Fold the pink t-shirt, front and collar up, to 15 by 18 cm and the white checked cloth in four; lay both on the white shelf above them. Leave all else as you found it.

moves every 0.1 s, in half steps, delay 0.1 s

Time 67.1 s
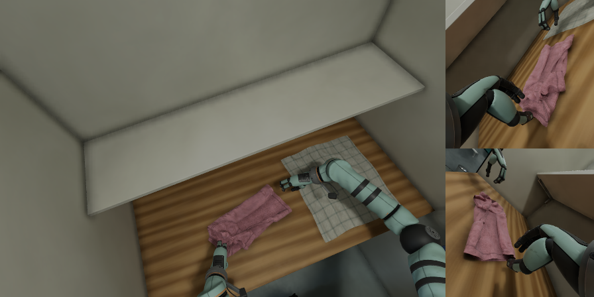C558 R539729340469595500405469503025t513521604i518558605m503558605e617691283 L478725280497598521507521403030t512482604i518440605m503440605e441712189

L531512495516480503500
L530512497516480503500
L530514497518482503500
L528516498518482503500
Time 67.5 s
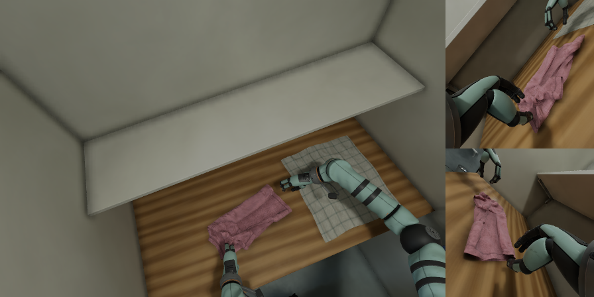C558 R540729340469595500405469503025t513521604i518558605m503558605e617691283 L484728280492595531519532407030t512482604i518440605m503439605e451719187

R499496498 L527518500516480503500
L527518502516482503500e538518499
L527518502515482505500e535514500
L526522504515482505500
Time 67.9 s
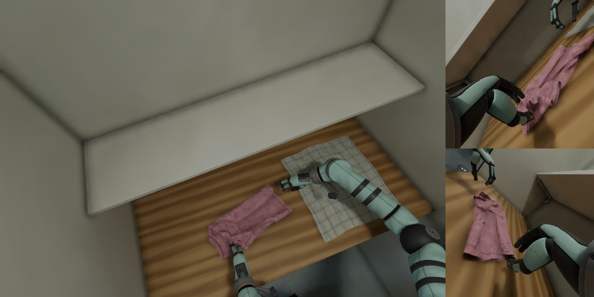C558 R539729340469595500405469503025t513521604i518558605m503558605e617691283 L490732281485590541531544415030t512482604i518440605m503439605e461724186

L525526506517482507500
L527530508516482509500
L529532509514482508500
L527530506515484507500
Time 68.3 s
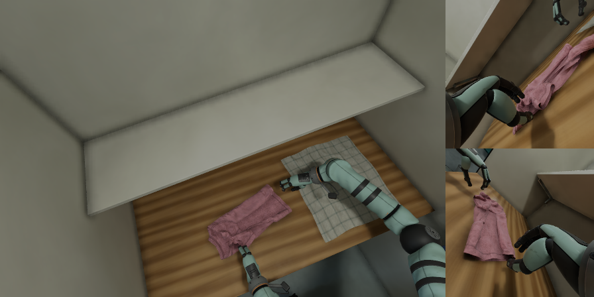C558 R539729340469595500405469503025t513521604i518558605m503558605e617691283 L496739283473583548539555426030t512482604i518440605m503439605e472727187

L519524506517484507500
L505514512513488506500
L490504520505494504500
L483500522
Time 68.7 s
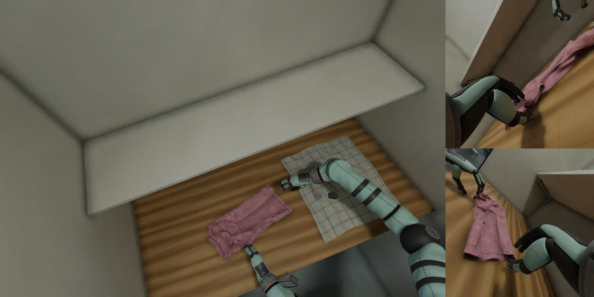C558 R540729340469595500405469503025t513521604i518558605m503558605e617691283 L498744286464577553543564437030t512482604i518440605m503439605e478727189

L482498518e488492519
L489496509
L496496501502500501500
hold
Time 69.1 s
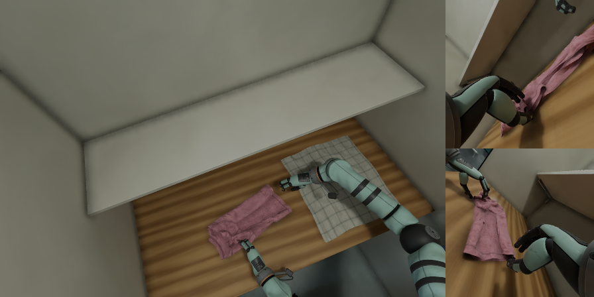C558 R539729340469595500405469503025t513521604i518558605m503558605e617691283 L495744290464577553544564437030t512482604i518440605m503439605e476726192

hold
L498496499t500498500i500501500m500502500
L496498501t500495500i500504500m500505500
L494498500
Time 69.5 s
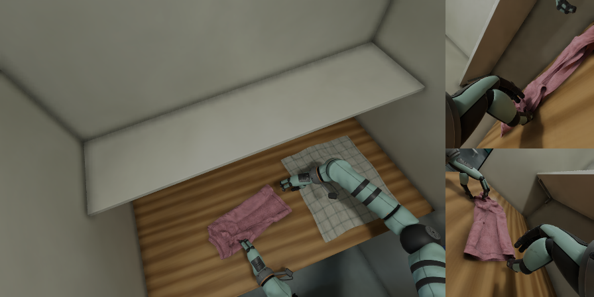C558 R540729340469595500405469503025t513521604i518558605m503558605e617691283 L495744290463576553543565437028t512481604i518440605m503441605e476726192

L494498500498500499500t500496500i500504500m500505500
Lt500497500i500504500m500505500
Lt500497500i500504500m500505500
Lt500497500i500504500m500505500
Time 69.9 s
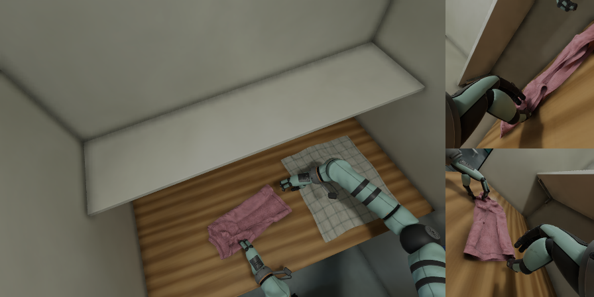C558 R539729340469595500405469503025t513521604i518558605m503558605e617691283 L494744291464577552544564437017t513476604i518445605m503447605e476726192

Lt500497500i500504500m500505500
Lt500496500i500504500m500505500
Lt500496500i500504500m500505500
Lt500496500i500505500m500505500
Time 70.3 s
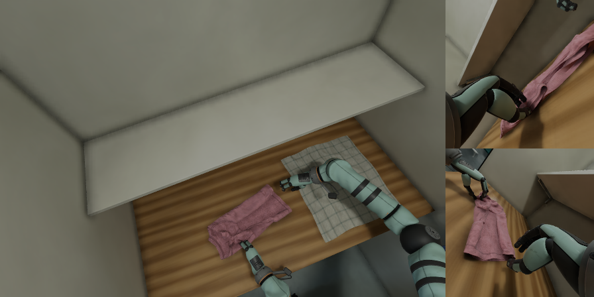C558 R539729340469595500405469503025t513521604i518558605m503558605e617691283 L495744291464577552544564437008t513472604i518450605m503453605e476726192

Lt500496500i500505500m500506500
Lt500495500i500505500m500506500
Lt500495500i500506499m500506499
L499496498t500494500i500506499
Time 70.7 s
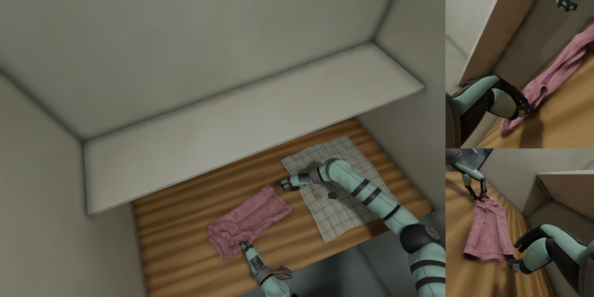C558 R539729340469595500405469503025t513521604i518558605m503558605e617691283 L495744291464577552544564437000t513469605i518455606m503459606e476726192

L498490499499500498500t500494500i500506499
L498484499495502496500t500492499
L496476501492504493500t500488496i498507497m501505498
L493472504488504492500t502474489i497516493m501509495
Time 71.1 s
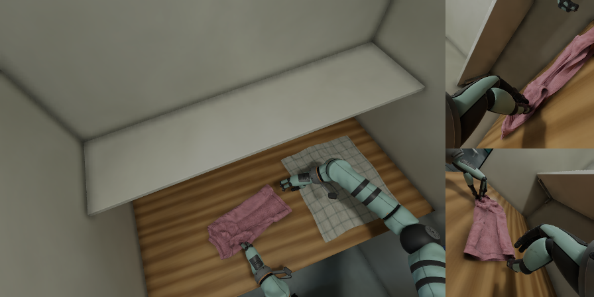C558 R539729340469595500405469503025t513521604i518558605m503558605e617691283 L494742291466579551544561434000t513468606i519457606m503460606e475726192

L492472506486504492500t504463479i496523487m502513492
L491474508486504490500t505460477i497525486m501514491
L491476510486502490500
L491480510486502492500
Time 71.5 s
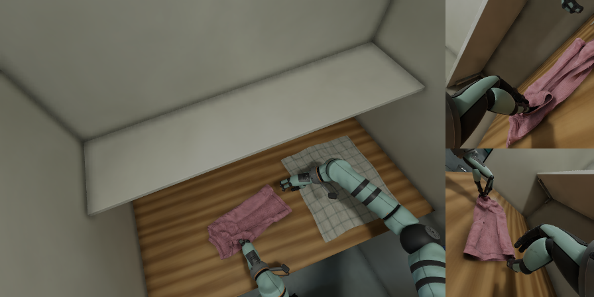C558 R539729340469595500405469503025t513521604i518558605m503558605e617691283 L493737293473586543546550427000t512466605i518458605m503461606e475725195

L490482512486502492500e499488523
L490482514486502492500e498486527
L490484514486502492500
L490488512488502492500
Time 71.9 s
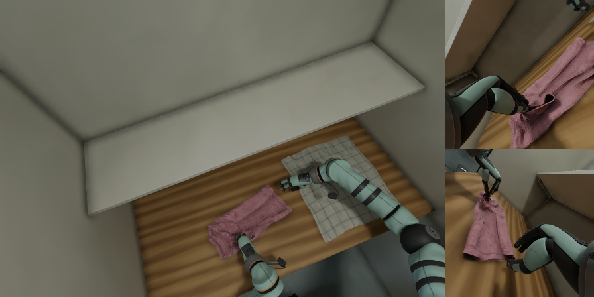C558 R539729340469595500405469503025t513521604i518558605m503558605e617691283 L491734296480592533548538421000t512465605i518458605m503461606e476722200

L493490508492502493500
L494494505495502496500t507465478
L498496501
hold
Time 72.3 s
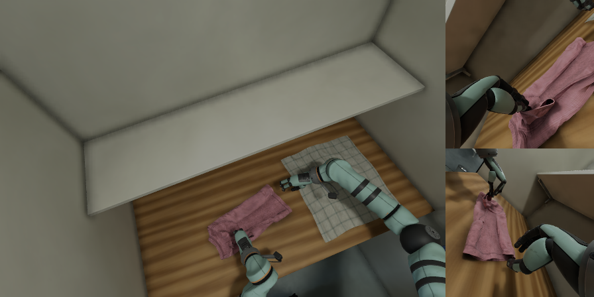C558 R539729340469595500405469503025t513521604i518558605m503558605e617691283 L490733298484595527548531418000t510462604i518459605m503461606e476721202

hold
hold
hold
hold
hold
hold
hold
hold
hold
hold
Lt508468480
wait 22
L496496501497500497500
L492496506493500496500e488488517
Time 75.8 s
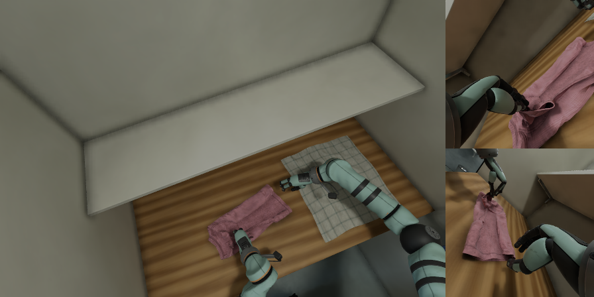C558 R539729340469595500405469503025t513521604i518558605m503558605e617691283 L490733298484595527548531418000t510461604i518459605m502459607e476721203

L490498512489502495500e477480528
L487498515486502492500e475474534
L487496517485502489500e477470535
L487498517485502489500e477468535
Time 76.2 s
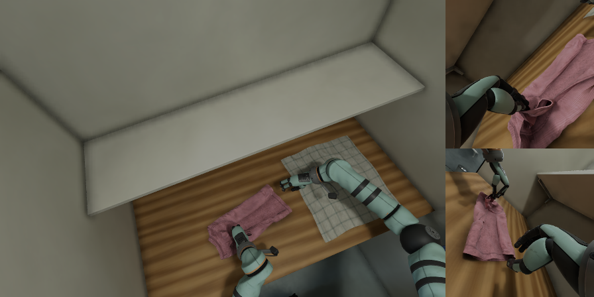C558 R539729340469595500405469503025t513521604i518558605m503558605e617691283 L488733301490598518549521415000t509460603i518459605m502459607e471716209

L487498515484502491500e477468535
L488498513482502490500e477466533
L488500513483502488500e478464531
L486500512484502491500e477462528
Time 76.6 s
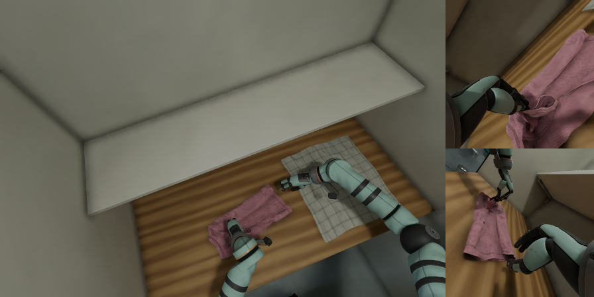C558 R539729340469595500405469503025t513521604i518558605m503558605e617691283 L485734304497600505549505413000t510460603i518459605m502459607e466708216

L486502512484504491500e479462529
L488502513484504491500e490468526
L490504512484504491500e501472525
L490506512484504491500
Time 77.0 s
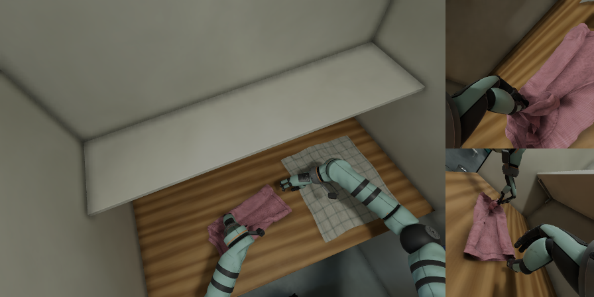C558 R539729340469595500405469503025t513521604i518558605m503558605e617691283 L483735307504600492546491412000t510460603i518459605m502459607e464701222

L489510509486504492500
L489512509486504492500
L489512509483504493500
L491512508485504493500
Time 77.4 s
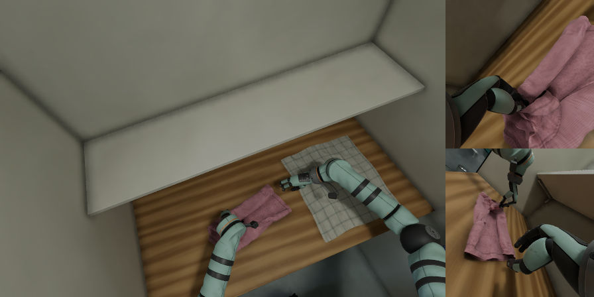C558 R539729340469595500405469503025t513521604i518558605m503558605e617691283 L481738310510597479542477412000t510460603i518459605m502459607e466696227

L494508505491504495500
L496502501495502496500
L496498499
hold
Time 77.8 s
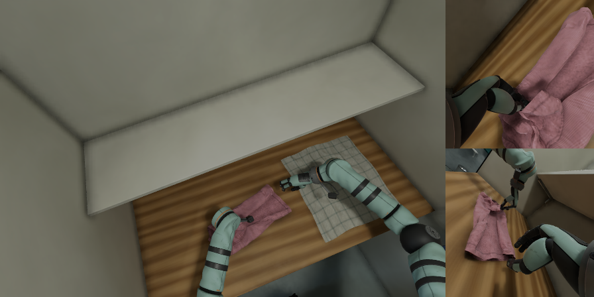C558 R539729340469595500405469503025t513521604i518558605m503558605e617691283 L480740311513595472540469414000t510460603i518459605m502459607e467692230

L499496496500500500500
hold
hold
L498496499t508470482i496523487
L497496503502500501500t506482490i498513493m502506494
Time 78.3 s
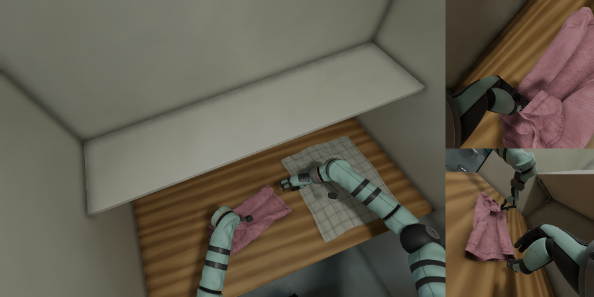C558 R539729340469595500405469503025t513521604i518558605m503558605e617691283 L479740311513595472540469414000t510460603i518459605m502459607e468692230

L497494503t504504499i499495499m501492497
L498494501502500501500t503519502i500484501m500485499
Lt504523502i499482500m500488499
Lt505523502i499484499m500489499
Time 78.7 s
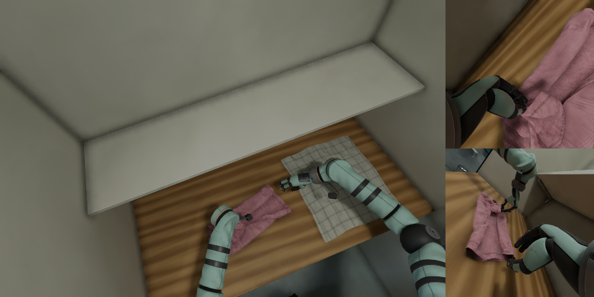C558 R539729340469595500405469503025t513521604i518558605m503558605e617691283 L479740313513595473540470413014t512473604i518446606m503446606e468691230

Lt501509500i500494499m500495499
Lt500501500i500499500m500498500
Lt499498500i500502500
Li500502500
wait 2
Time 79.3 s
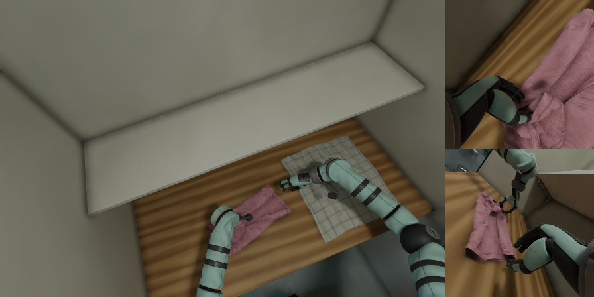C558 R539729340469595500405469503025t513521604i518558605m503558605e617691283 L479740313513595473540470413027t513480604i518441605m503441605e468691230

Li500500501
L499496496
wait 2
L494492505505500504500
L492486514511502505500
L495474511517508507500
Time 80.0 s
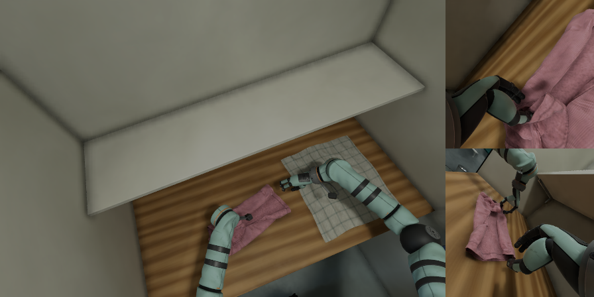C558 R539729340469595500405469503025t513521604i518558605m503558605e617691283 L478739315510597477540474412027t513480604i518441606m503441605e467691231

L499458502520514508500
L507448490519518508500
L514444481517522505500
L518460476515524505500e467508479
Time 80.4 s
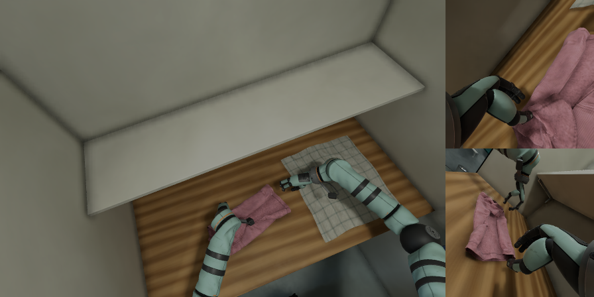C558 R539729340469595500405469503025t513521604i518558605m503558605e617691283 L480727314502600492526492404027t513480604i518441606m503441605e461695226

L520478477511526505500e470506481
L520488475509526505500e479510481
L523490473509526505500
L526490470511528505500
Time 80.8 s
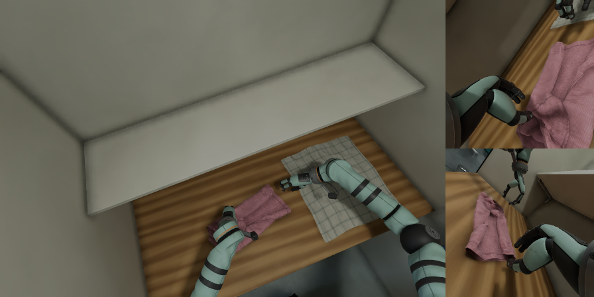C558 R539729340469595500405469503025t513521604i518558605m503558605e617690283 L484725309497600499509499400027t513480604i518441606m503441605e456697221

L527490466511528505500
L530492463509526505500
L533494462510526503500
L535494460510528503500
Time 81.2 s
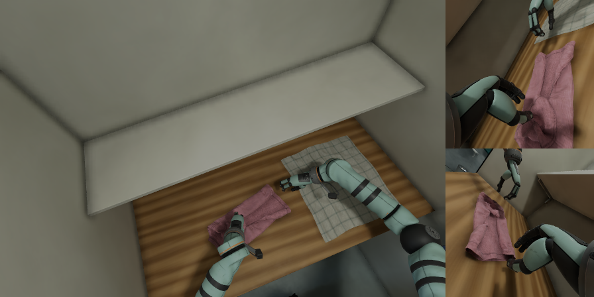C558 R539729340469595500405469503025t513521604i518558605m503558605e617691283 L491724302494599509488508401027t513480604i518441606m503441605e452701215

L536494459509528505500
L536494457509526505500
L534498456509524505500
L527498466508518502500
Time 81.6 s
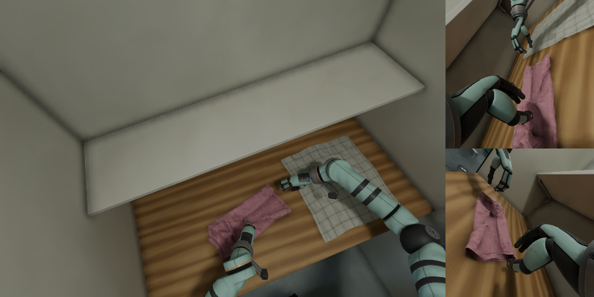C558 R539729340469595500405469503025t513521604i518558605m503558605e617691283 L499724293492598517467514406027t513480604i518441606m503441605e449705209

L517498478504512501500
L508498488
hold
hold
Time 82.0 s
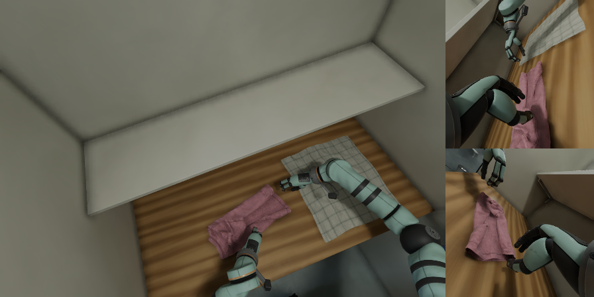C558 R539729340469595500405469503025t513521604i518558605m503558605e617691283 L502724291492598520462515409027t513480604i518441606m503441605e449706208

hold
hold
B503497500
B512490500
L502498501 B524481500
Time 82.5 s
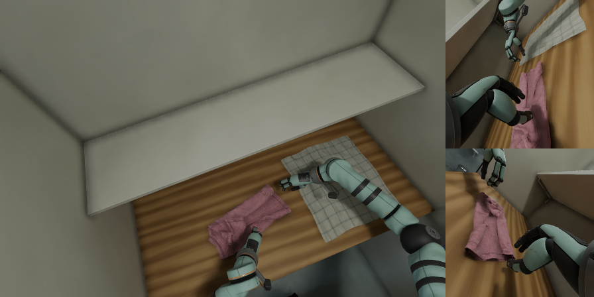C558 R540728342469595501405469502025t513521604i518558605m503558605e618691286 L502723292493598520463516409027t513480604i518441606m503441605e449705211

B534472500
B539468500
B539468500
B534472500
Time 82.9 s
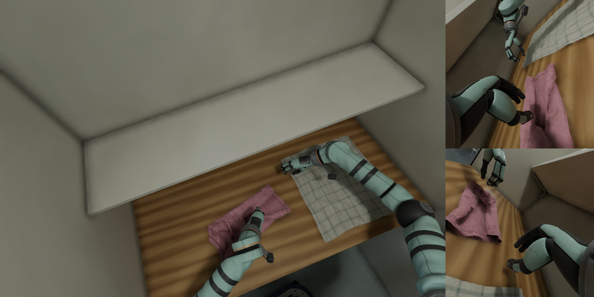C558 R545730365469595500405469503025t513521604i518558605m503558605e622691306 L507724315493598519463515408027t513480604i518441606m503441605e454705232

B524480500
B512490500
hold
hold
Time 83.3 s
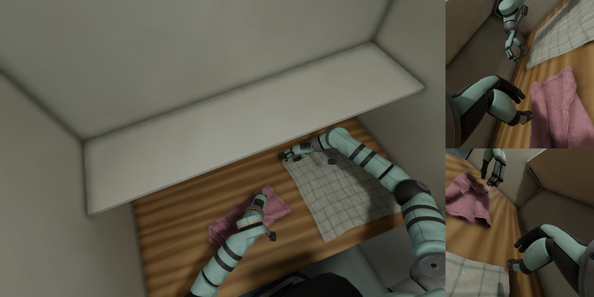C558 R546729372469595500405469502025t513521604i518558605m503558605e625690314 L509724323492598519463515409027t513480604i518441606m503441605e455706239

hold
hold
hold
hold
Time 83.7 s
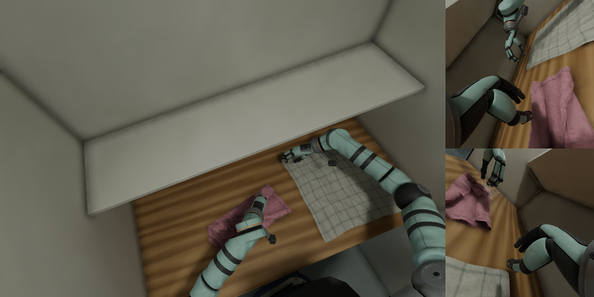C558 R546729372469595500405469503025t513521604i518558605m503558605e624691314 L508724322493598519463515409027t513480604i518441606m503441605e456706240

hold
hold
hold
R492496491501496498500t500498500i500502500m500502500 L509500499500504500500t500501500i500499500m500499500
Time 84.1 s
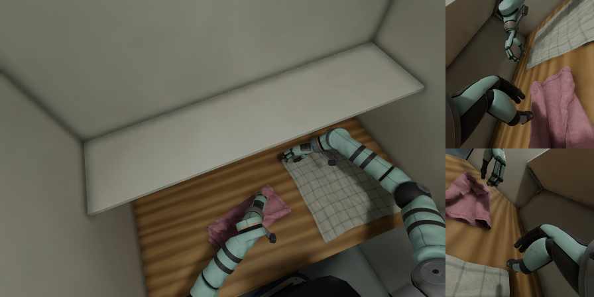C558 R546729372469595501405469503025t513521604i518558605m503558605e624690314 L508723322493598520463515409027t513480604i518441606m503441605e456706240

R486498485502490494500t500496500i500504500m500504500 L523502501499508502500t500503500i500497500m500497500
R476500476502484492500 L537506501501514504500
R466500467501480490500i500502500 L548510500501520504500
R463500464502478488500 L549512498501522504500
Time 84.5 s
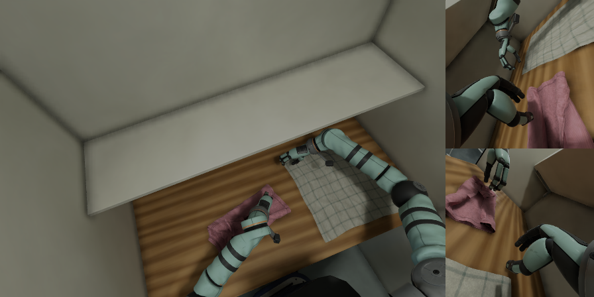C558 R541729367474597498404474491032t513517604i518562605m503562605e621690316 L516726323492598520453514413032t513483604i518439606m503438605e459705243

R465502462504478487500 L547514497501522504500
R465504464504478487500 L544516499501522504500
R466506467502478488500 L540516500501522504500
R467510465502478488500 L535518500500522506500
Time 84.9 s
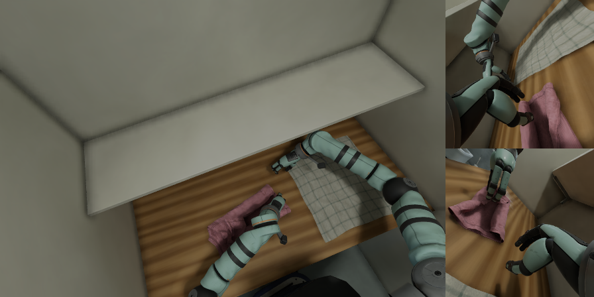C558 R534731360484599497405484474032t513517604i518562605m503562605e614689318 L526730323492597522438512422033t513483604i518438606m503438605e463704247

R465510464502478488500 L534518500500522506500
R465510464503478489500 L532518499499520504500
R465512462505478489500 L529520500498516501500
R464516462505476489500 L525522499498514501500
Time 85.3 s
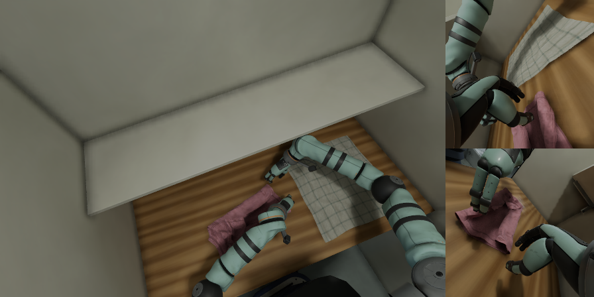C558 R527735352494600498409493458033t513517604i518562605m503562605e606689320 L534735324491597522427509432033t513483604i518438606m503438605e467703250

R467522465505478489500 L521524498498514501500
R480532477504484493500 L513532500498510501500
R491538489501490496500 L504536499500506500500
R497534495501496498500 L501532496
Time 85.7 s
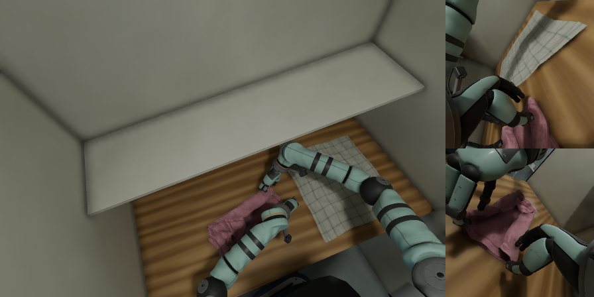C558 R522742347500600500416500446033t513517604i518562605m503562605e598691319 L537743324492597521422507438033t513483604i518438606m503438605e469704251

R501524496 L499522496500500500500
R501510496 L499510498
hold
R501498498
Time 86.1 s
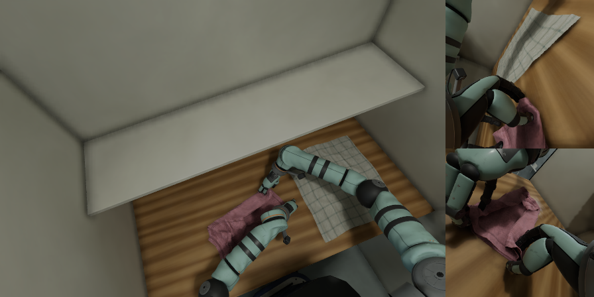C558 R522746347500600500416500446032t513517604i518562605m503562605e597692318 L537746324492597521422507438032t513483604i518438606m503438605e470705250

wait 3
L501498498
L500498500
Lt500500501
hold
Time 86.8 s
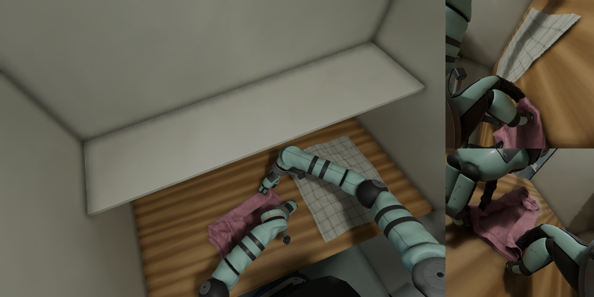C558 R522746347500600500416500446033t513517604i518562605m503562605e597692318 L537746325492597521422507438033t513483605i518438606m503438605e470705250

Rm501499501
Lt500499500
R499498498
R499500498 L501500498
R499502498
R501504498 L499500498
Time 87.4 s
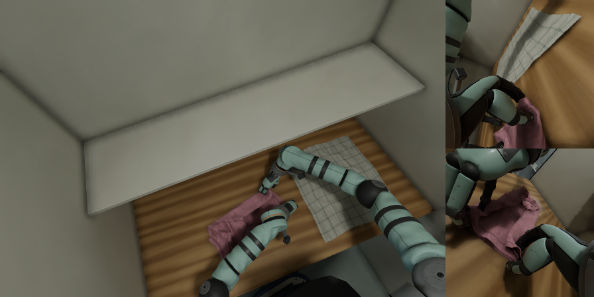C558 R522746347500600500416500446032t513517604i518562605m504561606e597692318 L537746325492597521422507438032t512483605i518438606m503438605e470705250

R501504498 Lt501500499
Rm499501500
L500502500
Rm499502500
